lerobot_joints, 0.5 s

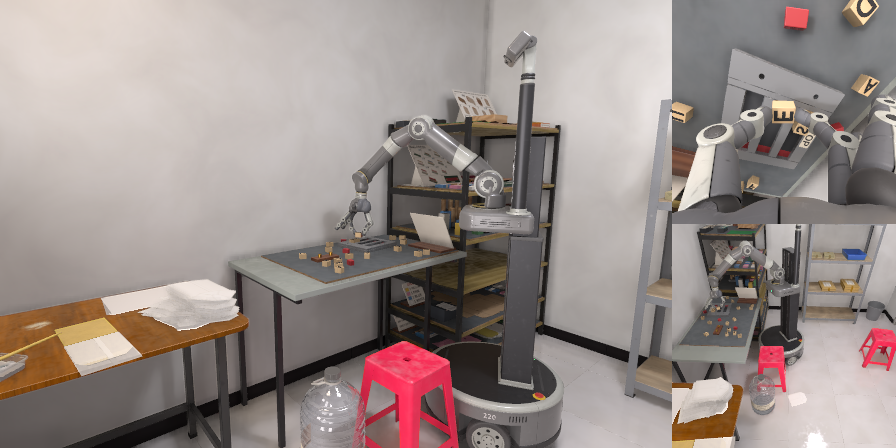R joints -2 44 -13 89 -1 51 -23, 682 -75 104, 6 -1 -100, 99 -11 6, 28, tips 0 -27 176, 30 116 165, 0 24 178, -30 109 169. Torso joints 742. Base. Camera 26 1887 491, 37 -92 -17, -93 -37 -1
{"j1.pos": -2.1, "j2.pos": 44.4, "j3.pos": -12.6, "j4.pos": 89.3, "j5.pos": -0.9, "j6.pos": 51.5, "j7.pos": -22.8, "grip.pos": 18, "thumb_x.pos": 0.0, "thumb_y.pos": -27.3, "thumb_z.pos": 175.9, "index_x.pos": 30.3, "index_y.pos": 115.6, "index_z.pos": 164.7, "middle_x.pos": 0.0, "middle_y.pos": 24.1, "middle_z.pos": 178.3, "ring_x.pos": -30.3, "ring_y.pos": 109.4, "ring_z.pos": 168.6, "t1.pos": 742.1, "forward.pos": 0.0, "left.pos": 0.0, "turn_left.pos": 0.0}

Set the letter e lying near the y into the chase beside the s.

{"j1.pos": 3.5, "j2.pos": 51.3, "j3.pos": -16.8, "j4.pos": 79.6, "j5.pos": 1.9, "j6.pos": 55.7, "j7.pos": -15.2, "grip.pos": 9, "thumb_x.pos": 0.0, "thumb_y.pos": -24.5, "thumb_z.pos": 175.0, "index_x.pos": 30.3, "index_y.pos": 110.1, "index_z.pos": 167.9, "middle_x.pos": 0.0, "middle_y.pos": 18.5, "middle_z.pos": 176.5, "ring_x.pos": -30.3, "ring_y.pos": 109.2, "ring_z.pos": 168.7, "t1.pos": 742.2, "forward.pos": 0.0, "left.pos": 0.0, "turn_left.pos": 0.0}
